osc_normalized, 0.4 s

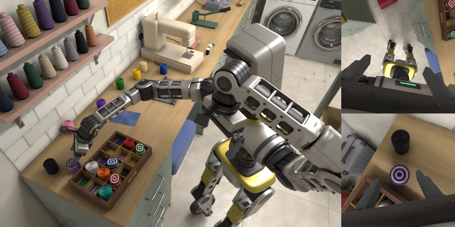R 659 -358 107, 53 -12 -84, -22 -97 0, 73. L 267 83 482, 0 0 -100, 0 -100 0, 110. Base. Camera 582 379 993, -34 -61 -71, -88 48 1

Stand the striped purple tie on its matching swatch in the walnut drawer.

[0.028, -0.012, -0.090, 0.000, 0.000, 0.000, -0.32, 0.000, 0.000, 0.000, 0.000, 0.000, 0.000, -1.00, 0.000, 0.000, 0.000]
